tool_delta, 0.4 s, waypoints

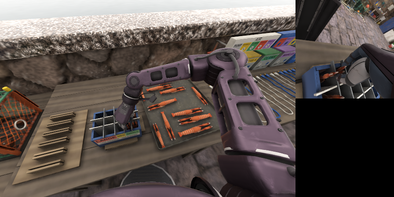R -87 404 191, -4 100 3, -52 0 -85, 9, tips 13 24 104, 13 55 105, 6 37 59, -8 35 53, -18 33 48. Base. Head -1 50. Camera 522, 0 77 64, 100 0 0

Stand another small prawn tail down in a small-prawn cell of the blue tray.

R496500491499503500491t500504499i500497499m500500500r500500500l500500500 B500500500
